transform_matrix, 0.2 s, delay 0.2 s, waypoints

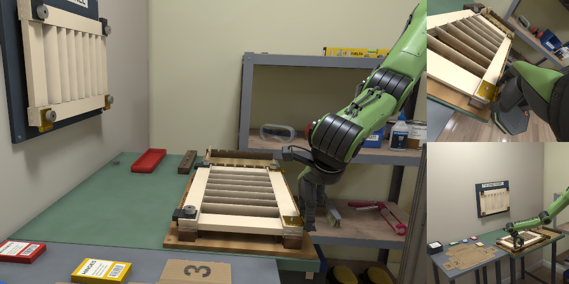R 440 -429 52, 5 0 -100, -95 -29 -5, 29, tips 15 16 124, 15 77 125, 6 43 74, -10 40 66. Base. Camera 1106 -366 364, -90 -38 -23, -40 92 4
matrix: 0.292 -0.955 0.053 0.440 -0.956 -0.292 -0.002 -0.429 0.017 -0.050 -0.999 0.052; gripper: 0.029; thumb: 0.015 0.016 0.124; index: 0.015 0.077 0.125; middle: 0.006 0.043 0.074; ring: -0.010 0.040 0.066
base: 0.000 0.000 0.000

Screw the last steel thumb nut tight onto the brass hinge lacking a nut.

matrix: 0.291 -0.957 -0.007 0.442 -0.956 -0.291 0.046 -0.429 -0.046 -0.007 -0.999 0.070; gripper: 0.028; thumb: 0.015 0.016 0.125; ring: -0.010 0.041 0.065
base: 0.000 0.000 0.001
